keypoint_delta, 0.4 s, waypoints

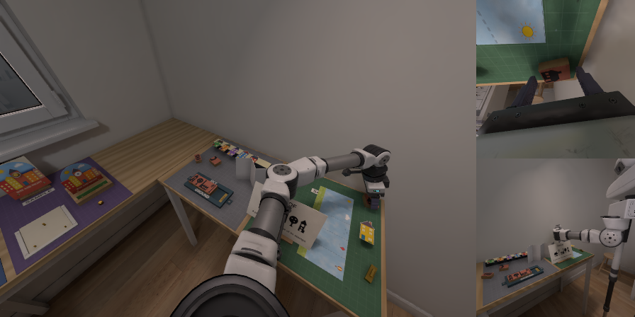R 557 558 395, 37 92 -14, 35 0 94, 76. Base. Camera 592, 0 65 76, 100 0 0

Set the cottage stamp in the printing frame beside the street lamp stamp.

R503507499513500537485501462
